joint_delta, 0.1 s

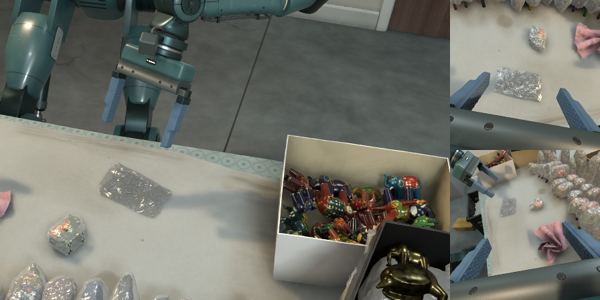R joints 17 32 -14 115 -101 73 -40, 447 -104 202, 27 82 -50, 95 -31 1, 110. L joints 19 57 -33 127 -137 69 27, 441 223 127, 53 -23 -82, -39 -92 0, 104. Torso joints 192. Camera 1125 401 699, -75 -4 -66, -11 99 6

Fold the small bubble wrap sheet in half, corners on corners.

done
